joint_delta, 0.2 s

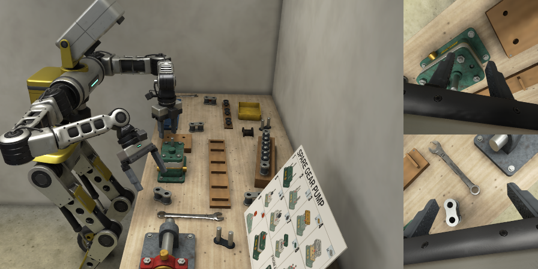R joints 106 90 -101 129 -120 80 69, 415 -410 133, 52 -27 -81, -46 -89 0, 110. L joints 94 -3 -84 76 -88 97 -142, 414 -91 126, 0 2 -100, 67 75 1, 50. Torso joints 346. Base. Camera 642 -1411 826, -6 88 -47, 100 8 2

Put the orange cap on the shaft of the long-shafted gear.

R495500496501494495503501 L489570514560486528649503 T504 B500500500
